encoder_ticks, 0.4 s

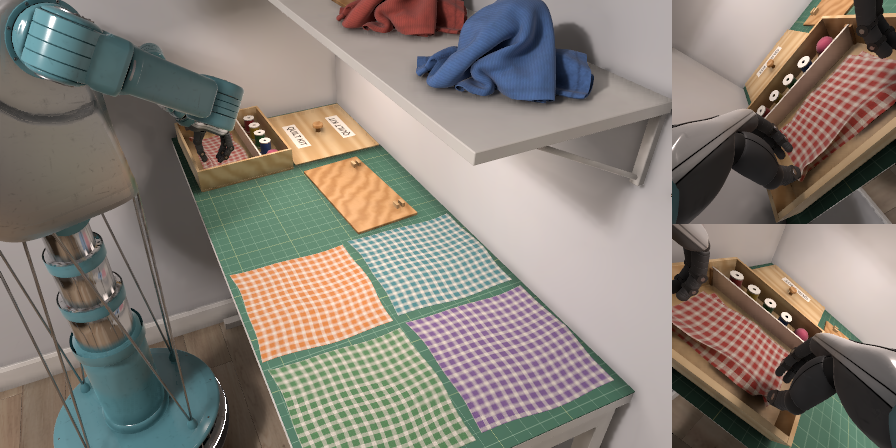R joints 58 2 -96 82 26 -83 113, 411 53 869, -10 15 -98, 93 -34 -14, 23, tips 15 28 124, 21 66 125, 4 65 125. L joints 20 24 -23 93 23 -71 1, 480 239 871, -11 14 -98, -93 34 15, 22, tips 15 -28 125, 21 -66 125, 4 -65 125. Torso joints 421. Base. Camera -248 -1106 1587, 55 59 -59, 71 -71 -4
2703,2069,950,2980,2344,1101,3329,23,15,28,124,21,66,125,4,65,125,2277,2325,1783,3104,2308,1243,2059,22,15,-28,125,21,-66,125,4,-65,125,421,0,0,2048

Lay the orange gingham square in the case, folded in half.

2716,2076,966,3013,2356,1072,3324,23,15,28,124,21,66,125,4,66,125,2284,2332,1787,3132,2315,1210,2065,22,15,-28,125,22,-66,126,4,-65,126,421,0,0,2048
